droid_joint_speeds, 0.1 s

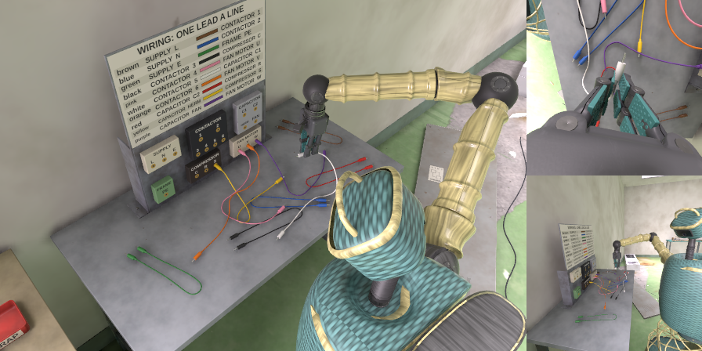R joints 148 58 43 118 -62 -81 -34, 606 -315 167, 1 4 -100, 99 -17 0, 10. Torso joints 458. Base. Camera -189 483 1193, 55 -42 -72, -61 -79 0

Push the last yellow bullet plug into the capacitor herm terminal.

[-0.21, 0.13, -0.24, -0.22, -0.28, 0.19, 0.15, 1.00, -0.003, 0.000, 0.000, 0.00]
